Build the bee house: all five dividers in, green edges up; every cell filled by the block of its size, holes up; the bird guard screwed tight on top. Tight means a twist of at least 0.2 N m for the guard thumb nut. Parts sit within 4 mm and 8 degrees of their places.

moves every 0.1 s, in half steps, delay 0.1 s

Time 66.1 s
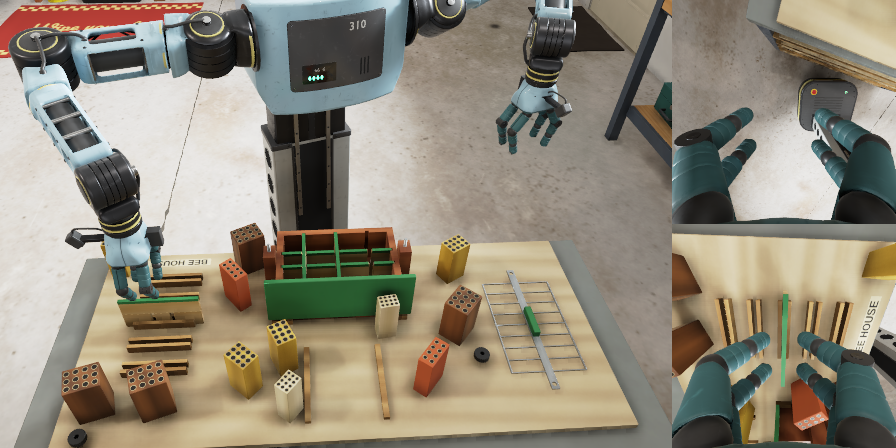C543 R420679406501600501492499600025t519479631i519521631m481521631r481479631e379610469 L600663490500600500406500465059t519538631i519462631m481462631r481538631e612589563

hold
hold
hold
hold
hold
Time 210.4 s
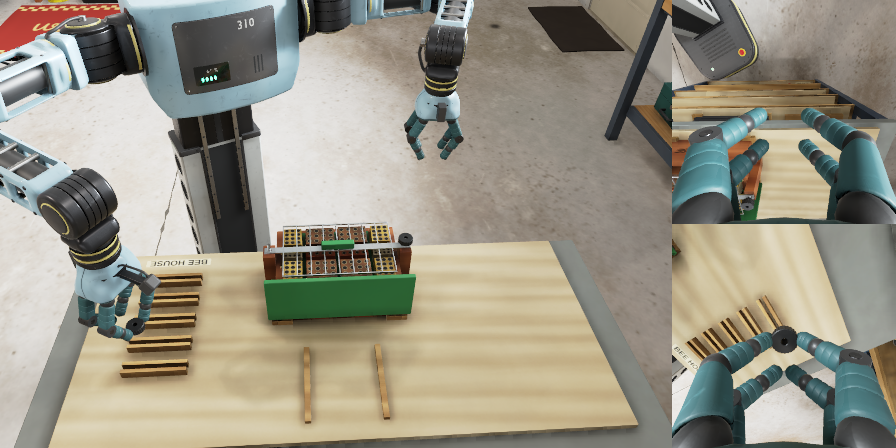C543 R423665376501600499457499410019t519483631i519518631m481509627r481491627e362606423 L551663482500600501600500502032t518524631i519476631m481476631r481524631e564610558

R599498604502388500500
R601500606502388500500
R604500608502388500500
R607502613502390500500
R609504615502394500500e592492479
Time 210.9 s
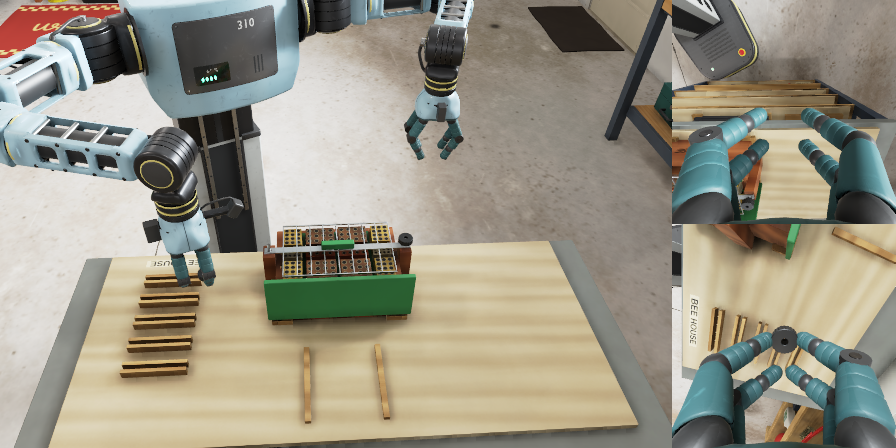C543 R445665398500600499538499407019t519483631i519518631m481509627r481491627e371606419 L551663482500600501600500502032t518524631i519476631m481476631r481524631e564610558

R604508611502406498500
R596514603502420498500
R571526577502442498500
R545538552502462498500
R519532525
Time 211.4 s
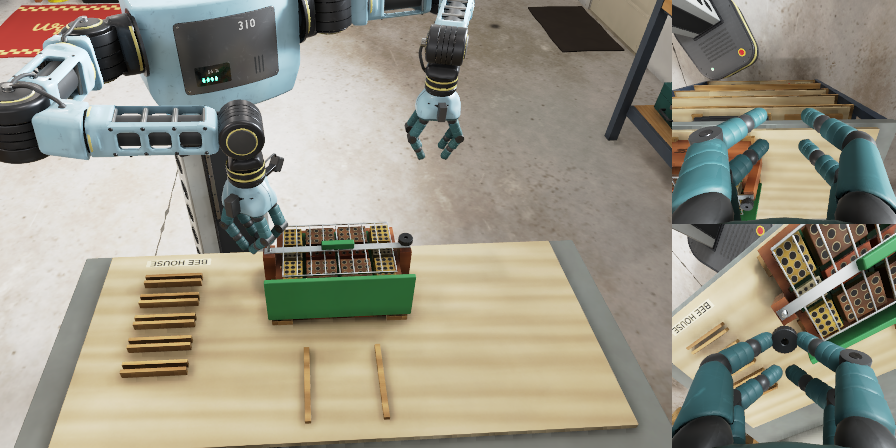C543 R467667419500600499587500450019t519483631i519518631m481509627r481491627e390605415 L551663483500600501600500502032t518524631i519476631m481476631r481524631e564611558

R506518511
hold
hold
hold
R496500503500500502500
R496502503498500502500
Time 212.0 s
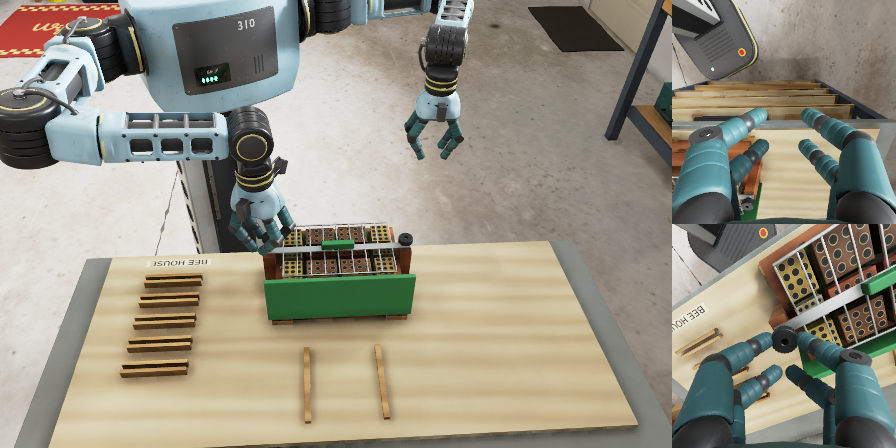C543 R470671423501600500590499457019t519483631i519518631m481509627r481491627e393607415 L551663483500600500600500502032t518524631i519476631m481476631r481524631e564611558

R496504503
R496504503
R496504503
R498504500
R498506500
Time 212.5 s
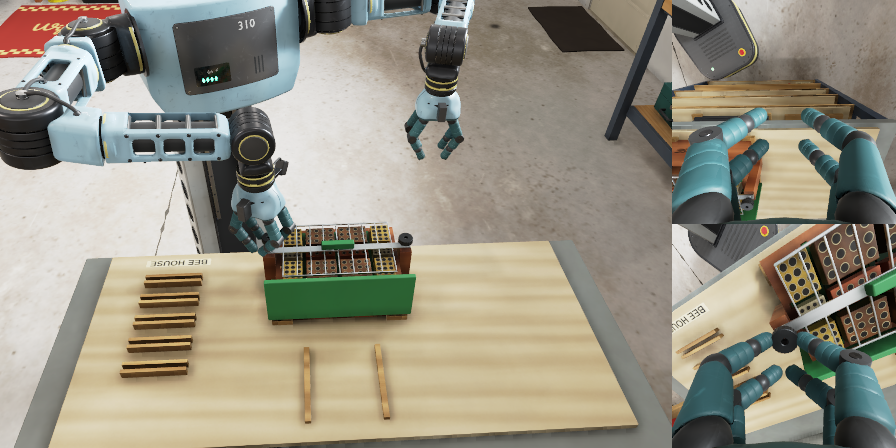C543 R469672423500600499590500457019t519483631i519518631m481509627r481491627e394607415 L551663483500600500600500502032t518524631i519476631m481476631r481524631e564611558

R498508500
hold
R496504501
hold
hold
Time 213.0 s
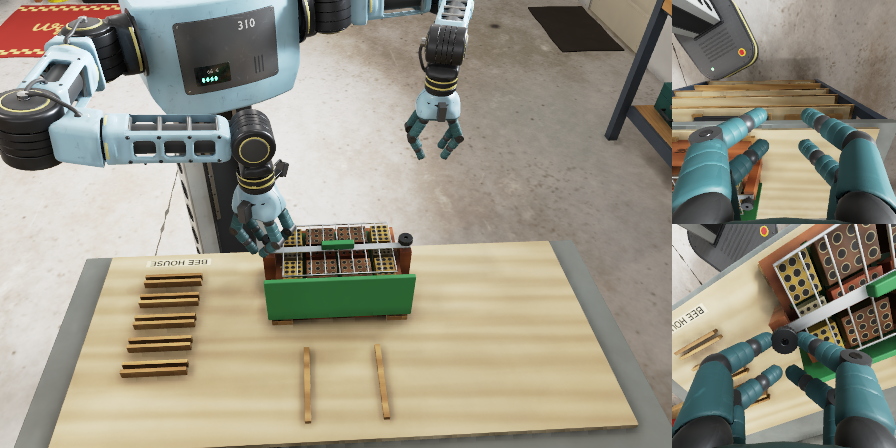C543 R470673423500600499590500457019t519483631i519518631m481509627r481491627e394608415 L551663483500600500600500502032t518524631i519476631m481476631r481524631e564611558

R496508501502500500500i500488496r500501500
R496512501502500498500m500499500
R496514501502502498500
R494516501502510498500
R490512502500538500500
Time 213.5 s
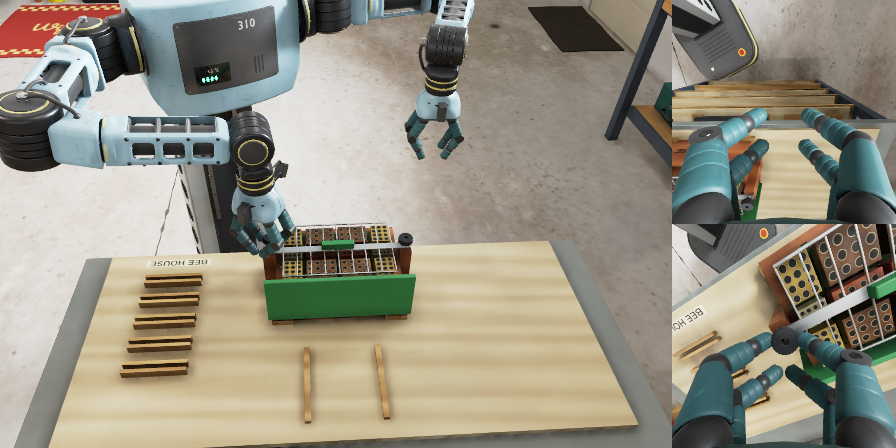C543 R470674423501600500590500457019t519483630i519518631m481509627r481491627e394609415 L551663483500600500600500502032t518524631i519476631m481476631r481524631e564611558

R489506506500568500500
R488504513500600500500t500506498i500490496m500502500r500499500
R488500519500620500500
R490500520500626500500i500490497m500502501r500498501
R492500520500616500500i500489496m500500501r500499500e500498500
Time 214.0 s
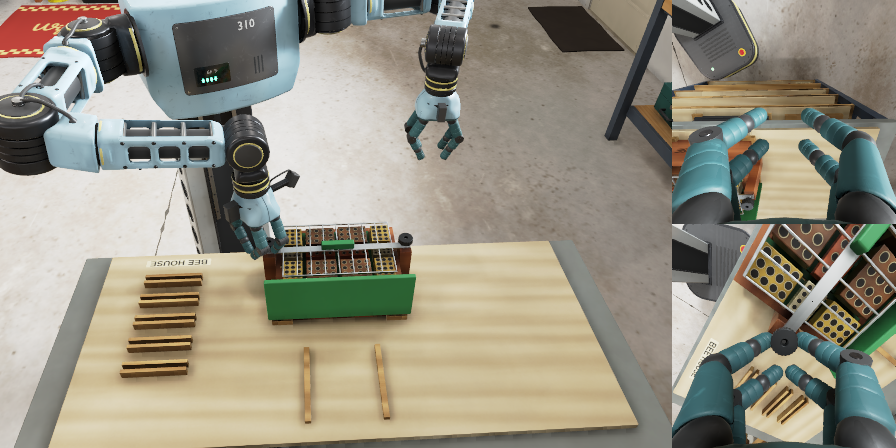C543 R467676424501600500557500418019t518483631i519518630m481509627r481491627e392610415 L551663482500600501600500502032t518524631i519476631m481476631r481524631e564611558

R497500515500580500500t500508497i500486495m500497499r500502499e502496500
Rr500503499e502496500
R499500504500514500500t500508498
Rt500507498r500501500
hold
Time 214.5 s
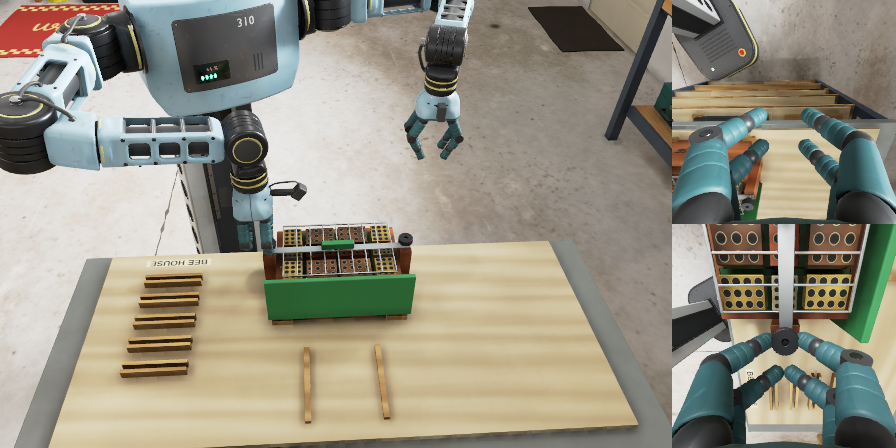C543 R467676427501600500505500400018t518484630i519519631m481508627r481492627e391609415 L551663483500600501600500502032t518524631i519476631m481476631r481524631e564609558

Ri500487495m500501500r500499500
R498498502500498500500t500505498i500491497 L498496498t500504500i500496500m500495500r500505500
R498496500500494500500t500502500i500497499 L492488483
R498494498500492502500t500499500i500501500 L486478462i500496500
R499494496500490502500t500497500i500503500m500503500r500497500 L477480429
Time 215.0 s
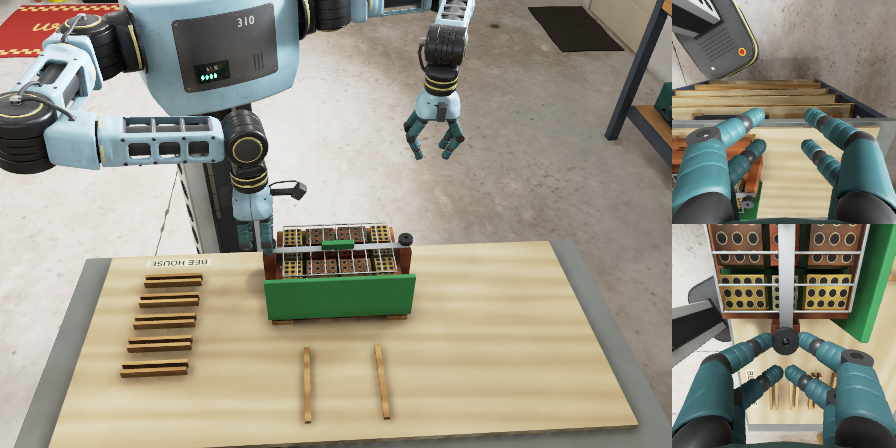C543 R467675427501600500507500400020t518483631i519520631m481508627r481492627e391609415 L551662481500600500600500502038t518527631i519473631m481472631r481527631e564609557

R499494496500484500500t500495500i500505500m500505501r500495501 L469486398
R498494492500458500500t500493500i500506500m500510502r500490502 L460494375
R498494488500430500500t500495500i500503500m500511503r500489503 L456498364498498500500
R501496485500410500500i500500501m500510503r500490503 L454498362
R503496487500404500500i500499500m500507502r500493502 L456500362
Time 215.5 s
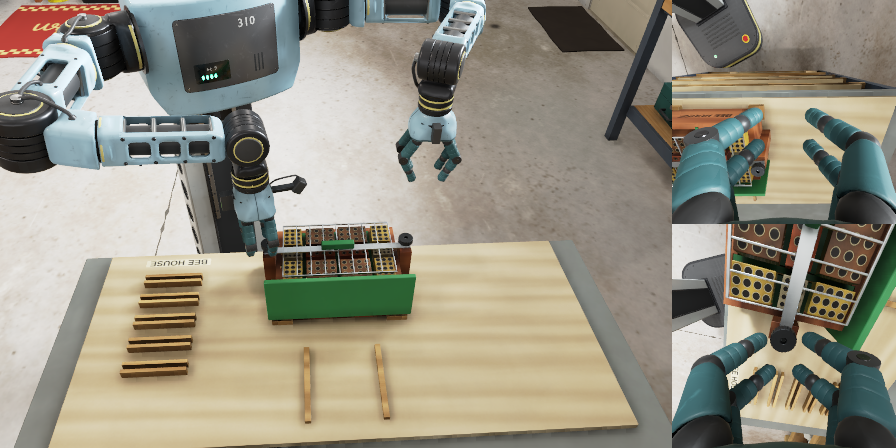C543 R467674425500600500528500404033t518476631i519525631m481516629r481484629e392609415 L545660460500600501600500502040t518528631i519472631m481471631r481529631e567607533

R508498488500402500500 L456504362
R510498490500402500500 L456512366
R513500491500402500500 L463536387
R513500495500402498500 L472562414496498499500
R512504498500408498500r500499500 L484572452
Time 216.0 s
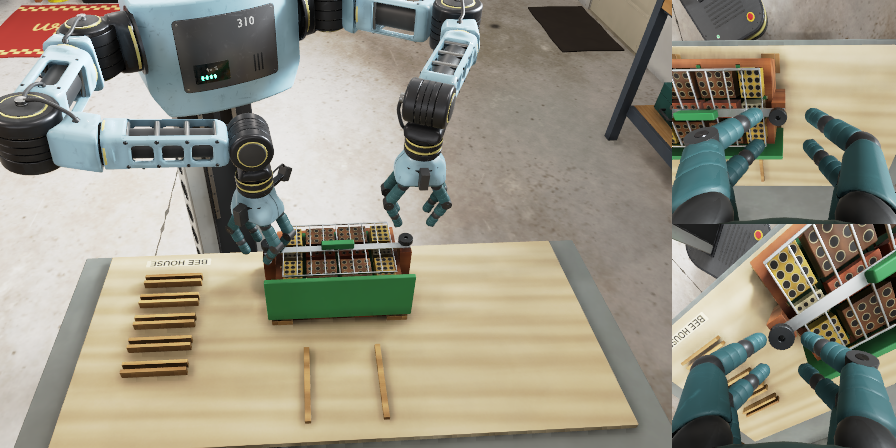C543 R469674422500600500589500454032t518476631i519524631m481523631r481477631e393609415 L535664429499600502600501503040t518528631i519472631m481471631r481529631e558608504

R511506502498420500500 L492566479
R507506503498448500500e513496502 L497544496498500498500
Le497504496
hold
hold
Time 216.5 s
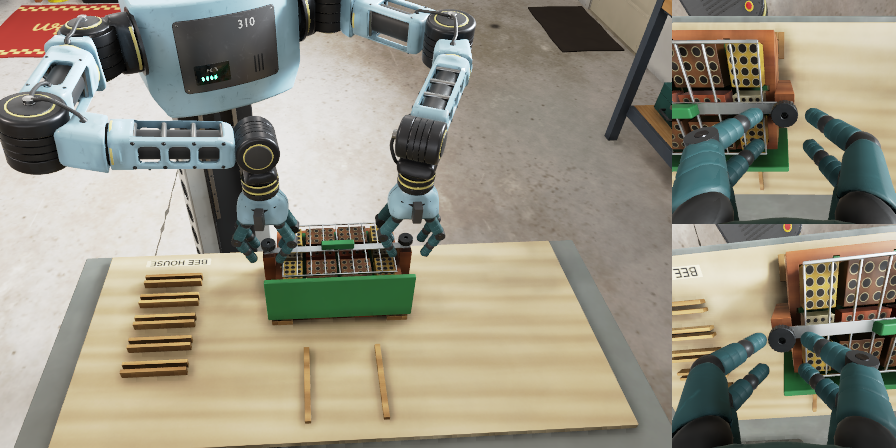C543 R471675422500600500600500497032t518476631i519524631m481523631r481476631e396609415 L534675425500600501600500503040t518528631i519472631m481471631r481529631e554613498

R498498500500500500500 L498498502
hold
hold
R496500503500504500500t500504500i500496500m500496500r500504500 L498502502500504500500t500493500i500506500m500506500r500494500
R495500503500508500500 L498504502500508500500t500497499i500504499m500504499r500496499
R495500503500510500500t500504500i500496500r500504500 L496506503500510500500t500487496i500519495m500519495r500481495
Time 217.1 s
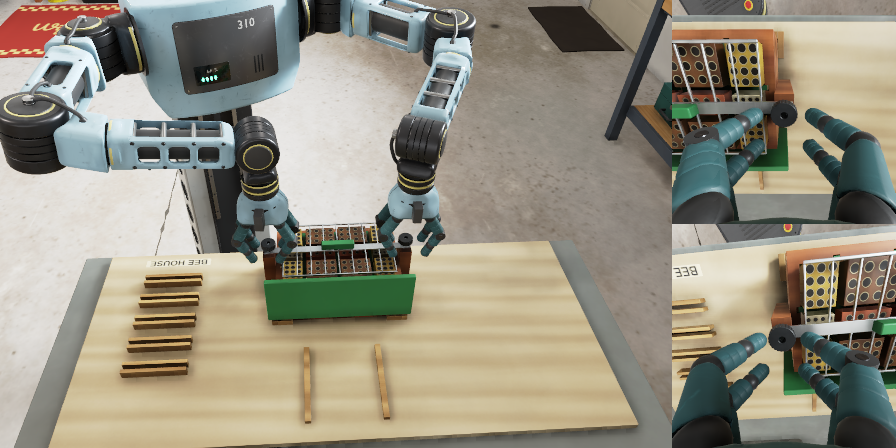C543 R471675422500600500600500496031t518476631i519524631m481523631r481477631e396609415 L534675425500600500600500503038t518527631i519472631m481472631r481528631e554612498

R495500503500514500500t500504500i500496500m500496500r500504500 L496502503498514500500t500495500i500505500m500504500r500495500
R494500501500526500500t500503499i500495499m500496499r500505499 L495500503498524500500i500503501m500502501r500497501
R492500502500542500500t500511496i500482494m500483494r500517494 L493498504498542500500t500502501i500498501m500499502r500502502
R487500505500576500500t501518492i500473487m500474487r500526487 L487500505500568500500t500490496i500517494m500516494r500484494
R481500508500606500500i500473487m500476488r500524488 L483500506500590500500t500478490i500533483m500533483r500467483
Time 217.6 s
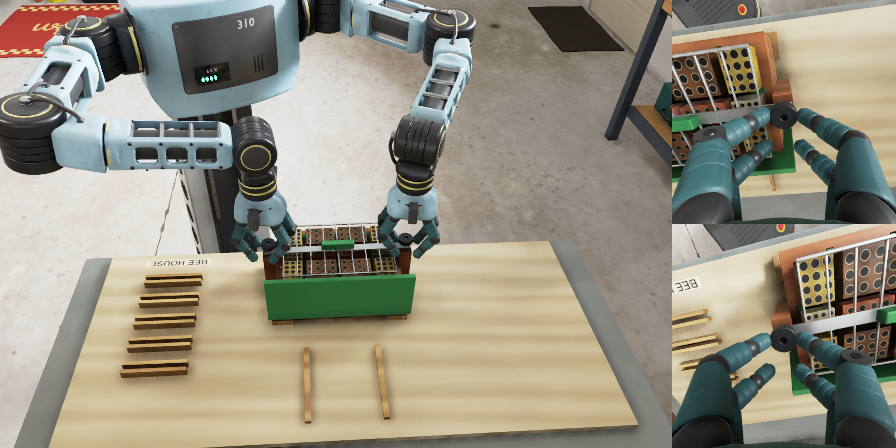C543 R470675422500600500598500481020t518482630i519518631m481514629r481485629e395609415 L533675425500600500599500488024t518520631i519480631m481480630r481519631e555612498

R480500512500628500500i500475488m500487493r500513493 L481500508498606500500t500476488i500536479m500534480r500466479
R481500518500634500500t500515495i500478490m500490496r500510496 L484498511498612500500t500479491i500532483m500520489r500480488
R486500521500636500500t500513496i500479491m500492497r500508497e490494500 L485498515498612500500t500482493i500528487m500515493r500485492
R488500523500636500500i500481492m500493497r500507497e498494500 L487498517498612500500t500484494i500525488m500512494r500487493
R495500524500638502500t500511497i500482493m500495498r500505498 L489498518498612502500t500486495i500522490m500510495r500489495
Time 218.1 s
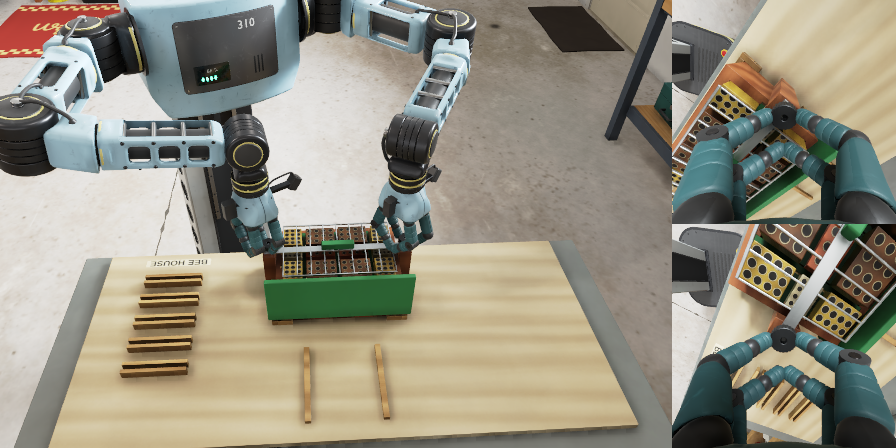C543 R467676424500600500556500417018t519483630i519517630m481505626r481494626e391609415 L530676426499600500570500429017t519517629i519483630m481495626r481505626e555613499

R499498525500638502500t500510497i500485494m500497499r500503499 L492498520500612502500t500487496i500519492m500507496r500492496
R503500526500638502500t500508498i500487496m500499500r500502500 L496498521500612502500t500489497i500517494m500505498r500494498
R507500523500636502500t500507498i501489496m500501500r500499500 L498498521500612502500t500490497i500515495m500504499r500495498e506496511
R512500520502636502500t500506499i501490497m500502501r500498501 L502500520500614502500t500491497i500514495m500502499r500497499e506494511
R516498517502638502500t500504499i501492497m500503501r500497501 L504500520500614502500t500492498i500512496m500501500r500499500
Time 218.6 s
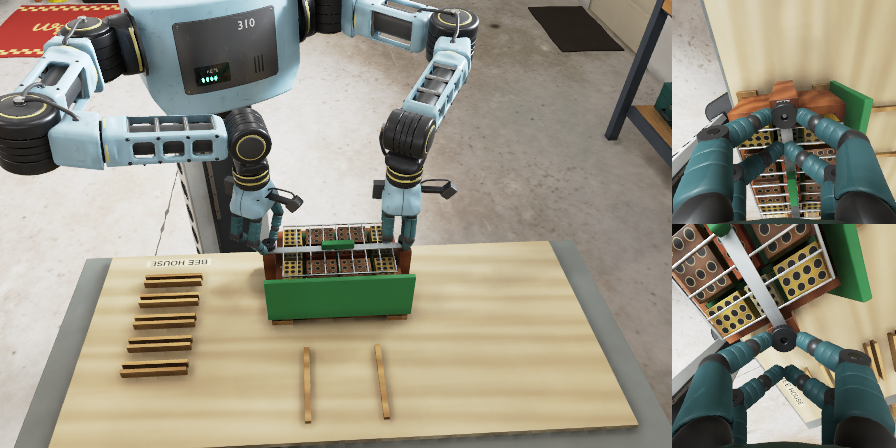C543 R467675429499600500448500414019t519483630i519518631m481507627r481493627e393609415 L529676430498600500485500401018t519518630i519483630m481494627r481506627e557613502

R519498514502638500500i501493498m500504501r500496501 L508500519500612502500t499494498i500510496m500499500r500501500
R520498510502638500500t500503499i501494498m500504501r500496501 L509500516500612502500t499495499i500508498m500498501r500502501
R522498506502636500500i501494498m500504501r500496501 L513500514500612500500i500507498m500497501r500502501
R521498502502636500500i501493498m500501501r500499501e515498501 L515500513502614500500t500496499m500497501r500502501
R520498496502636500500t500505499i501490497m500498500r500502500 L517500511502614500500i500507498r500502501
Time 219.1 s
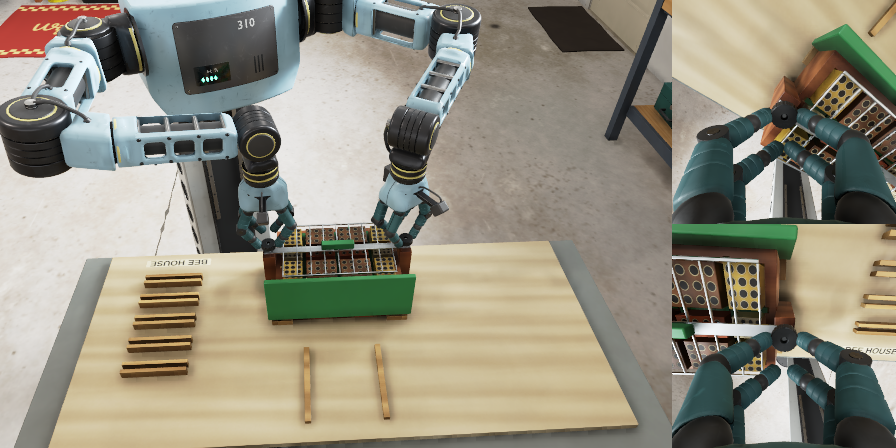C543 R471675431500600503400500500020t519482631i519519631m481511629r481488629e396610415 L531676433498600502416500446019t519518631i519482631m481492628r481508628e558612504

R519498492502638500500t500506498i501488496m500496499r500504499 L516500507502612500500i500506498m500498501r500502501
R516498489502638500500i501489496 L517500505502612500500m500498501
R513500485500638498500t500505498i501491497m500499499r500501499 L516500501502612500500
R509500482500636498500t500504499i501493498m500502501r500498501 L516500497502612500500r500501500
R504498481500636498500t500503499i501494498m500503501r500497501 L515500495502612500500i501506498
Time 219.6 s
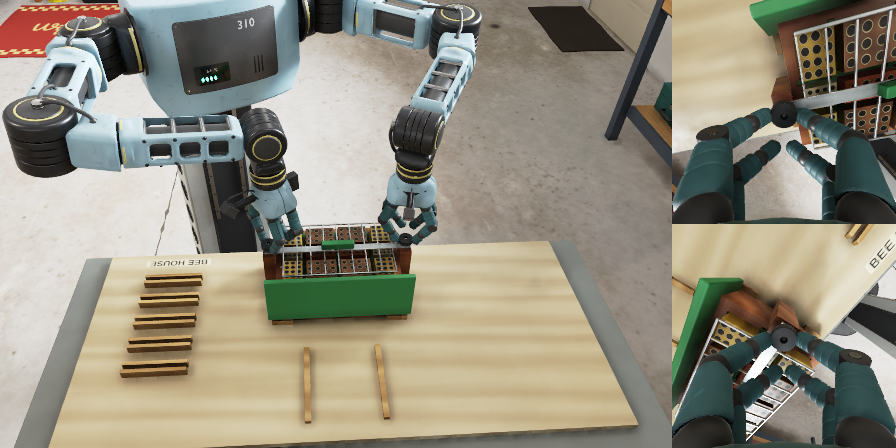C543 R475675429503600502449500586019t519482631i519518631m481509628r481491628e398610415 L535676434501600504404500527020t519518631i519482631m481489629r481510629e558612505

R500498480500636498500i501493498e500498500 L514500491502614500500
R496498480500638498500i502493498e500498500 L512500489500614500500i501507498
R492498481500638498500t500505499i502492498m500499500r500500499e494496499 L510500488500614498500i501508498m500501500r500499500
R487498484500634498500i502491497m500498499r500502499e492496500 L505498487500610498500i501508498
R485498489500616498500t500506498i502491497 L502498487500600498500i501508497m500501499r500499499
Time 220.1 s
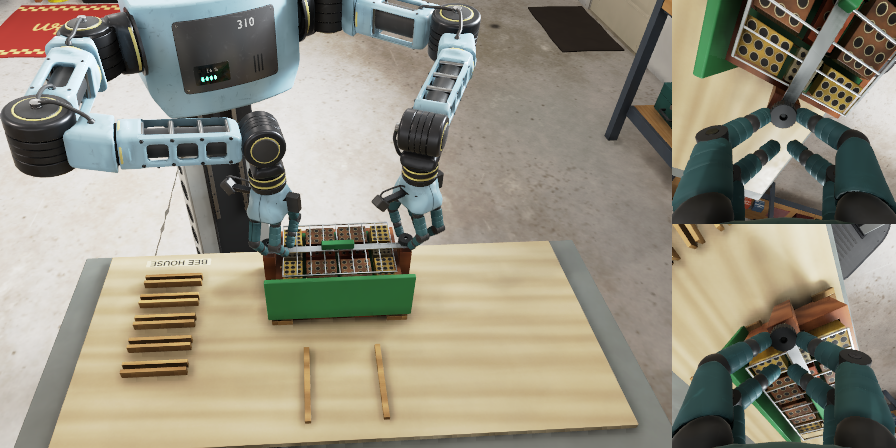C543 R475675425505600498537500593020t519482631i519518631m481511629r481488629e398610415 L537676432504600503449500586020t519517631i519482631m481489629r481511629e558612504

R486500493500592498500i502491497 L500500490500584498500i501508497
R491500498500558500500t500505498i502492497r500500501 L499500494500554498500i501507498r500501500
Rt500504499i502492498m500501501 Li501508498r500501500
Ri502492498 L498498500500508500500t500496499i501510497m500501500r500499500
Ri502492497r500500499 Lt500495499i501511497m500502500
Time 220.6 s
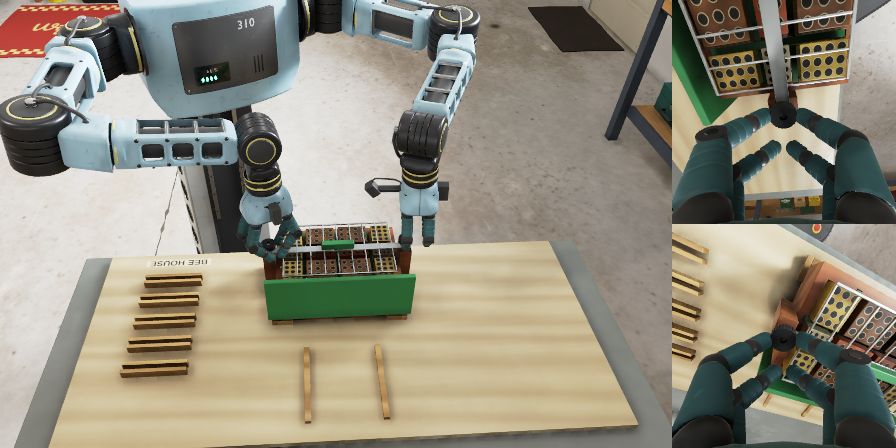C543 R473675422503600495590500544019t519482631i519518631m481510628r481490629e396610415 L538675429506600499510500599020t519517630i519481631m481490628r481510629e557612503

Ri502492498 Li501511496r500498499
Rt500503499i502495498r500499500 Lt500496499i501508498m500501500
R498498502500496500500t500501500i501498500r500500501 L499498504500496500500t500499499i500502499m500499500r500501500
R500496502500490500500t500499500i500501500m500501500r500499501 L499498504500490500500t500501500i500499500m500498500r500502501
R503494504500470500500t500497500i500503500m500503500r500497501 L500494508500470500500t500503500i500497500m500495500r500505501e500492498
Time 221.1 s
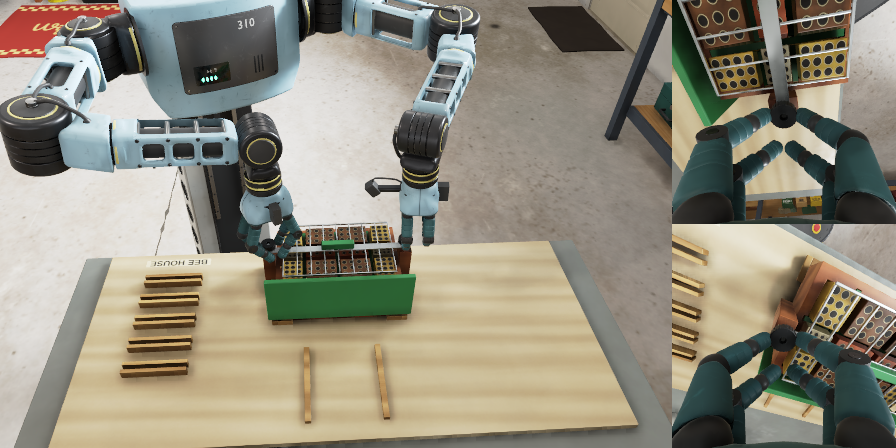C543 R473675422503600495590500544020t519481631i519518631m481511629r481489629e396610415 L538675429506600499510500599020t519518631i519482631m481491628r481509628e557612503

R506492507500446500500t500495500i500505500m500506500r500494500 L500492510500448500500t500505500i500495500m500494500r500506501
R510492510500414500500t500494500i500506500m500510501r500490501 L497492517500416500500t500505500i500494500m500490502r500510502
R511496514500388500500t500497500i500504500m500510501r500490501 L494494520500390500500i500497500m500490502r500510502
R510498518500372500500 L490498520500372500500m500492502
R506500521500364498500t500501500m500505501r500495501 L488498519500366500500m500495501r500505501
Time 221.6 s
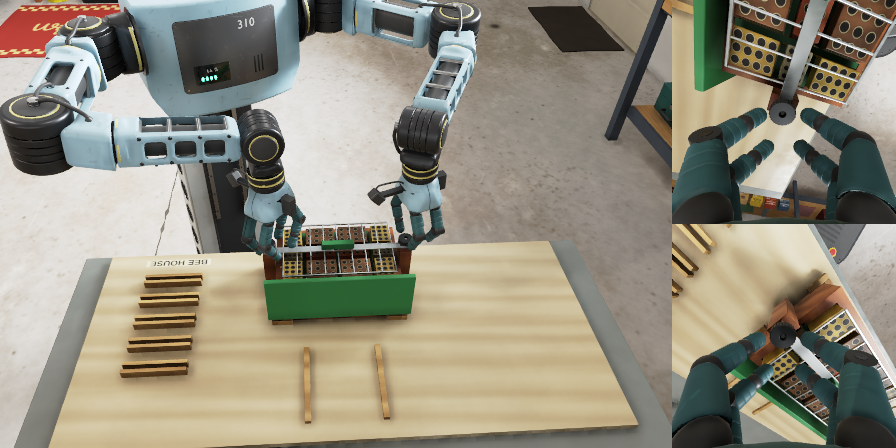C543 R475674424505600497553500585033t519475631i519524631m481520630r481480630e397610415 L538674432505600502457500590032t519524631i519476631m481480630r481520630e558611503

R501498524500362498500 L483500516502364500500m500497501
R497498525500362498500 L478498513500364500500r500502500
R493498524498364500500e502496500 L477498509500364500500e499498496
R488500521498364500500e500496500 L476498505500366500500
R485500517500362500500e498494500 L478498500500366500500m500499500
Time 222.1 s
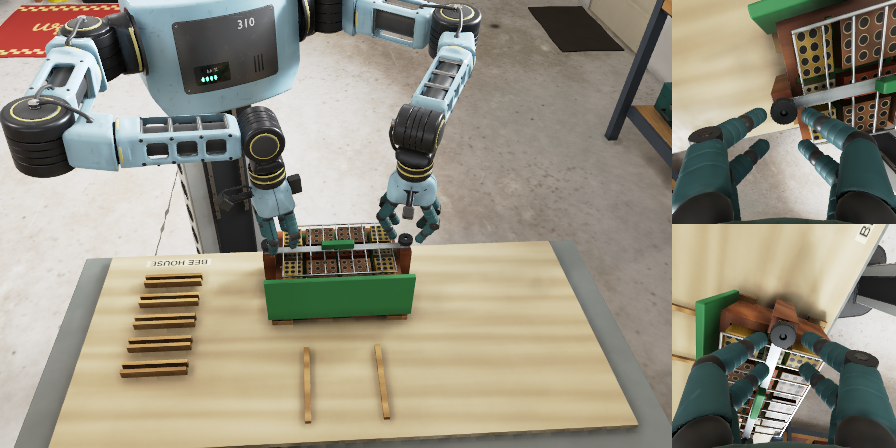C543 R475674429505600502455500589032t519476631i519524631m481524631r481476631e397610415 L534674435501600505401500511032t519524631i519476631m481477631r481523631e558612504

R481500516500362500500e494502499 L477500497500366500500
R478500511500362500500e494504499 L478500492500364500500
R477498507500364500500e494500501 L481498488500364500500
R476498503500364500500 L485498485500364500500
R477498499500362500500 L488498482500366500500
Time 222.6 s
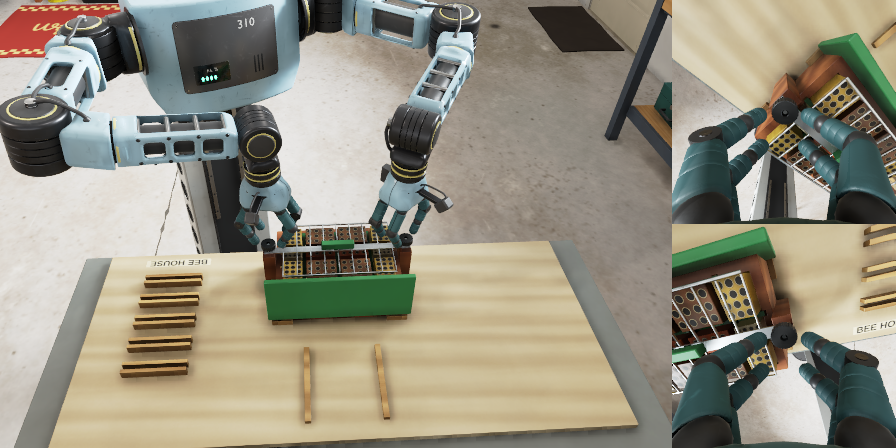C543 R471674431501600506400500507032t519476631i519524631m481524631r481476631e396610415 L530674433496600503438500421032t519524631i519476631m481476631r481524631e558612503

R476500495500362500500 L494498481500366500500
R480500490500362500500 L498498480500366500500
R483500487500362500500 L500500480500364500500
R485498485500362500500 L504500481500364500500
R490498482500364500500 L509500484500364500500
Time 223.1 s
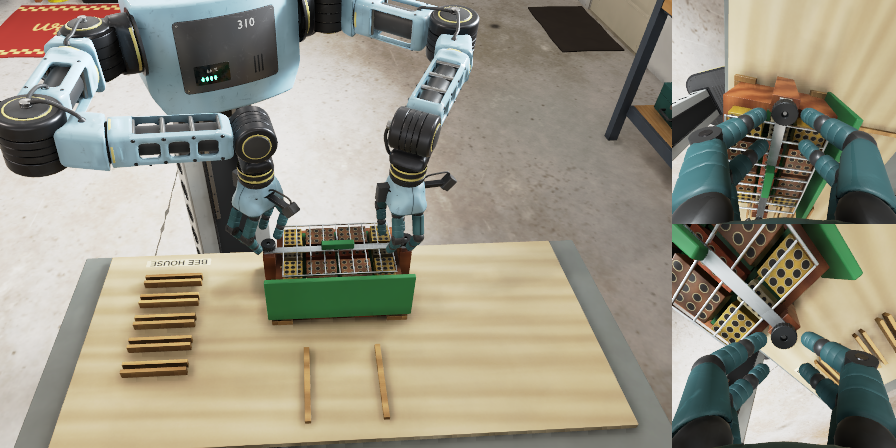C543 R467674429496600503443500418032t519476631i519524631m481524631r481476631e395610415 L529674428495600498534500406032t519524631i519476631m481476631r481524631e557612502

R494500481498364500500e500492500 L514498487500366500500e496494493
R500500480498364500500 L516498491500366500500
R502500481500362500500 L519498492500366500500
R509498482500362500500 L520498498500364500500
R511498483500362500500 L521498502500364500500
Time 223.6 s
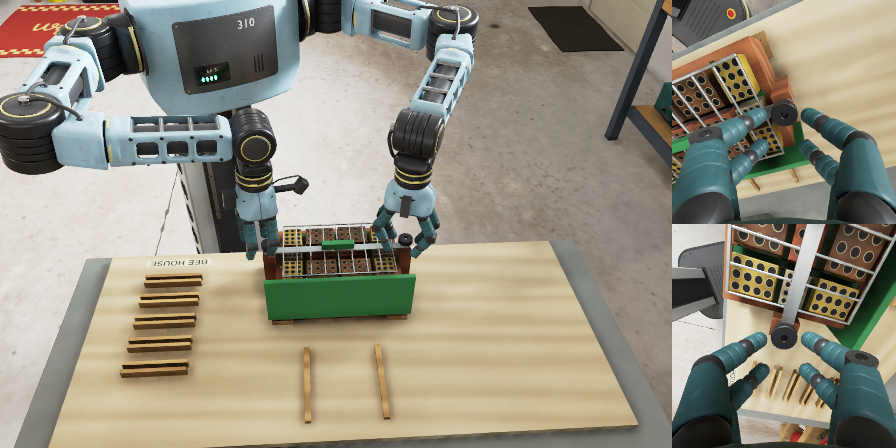C543 R467674425495600498541500409032t519476631i519524631m481524631r481476631e394609415 L532674425498600495598500479032t519524631i519476631m481476631r481524631e556611501

R516498487500362498500 L520498506500366500500
R516500491500366500500 L518500511500370500500
R518504496500384500500 L513504512500386500500
R514506499498408500500 L509508513500408500500
R509506502500442500500 L504506509500442500500
